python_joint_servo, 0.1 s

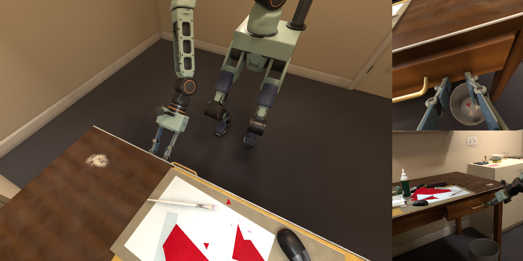R joints 40 70 33 97 1 -26 -41, 717 -130 23, 77 0 -64, 0 -100 0, 35. Torso joints 241. Camera 974 160 638, -55 -29 -78, -47 89 0
arm.servo_j([0.706, 1.222, 0.568, 1.688, 0.024, -0.459, -0.723])
arm.gripper.move(0.035)
torso.move(0.241)

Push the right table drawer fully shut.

arm.servo_j([0.671, 1.274, 0.573, 1.574, 0.007, -0.436, -0.715])
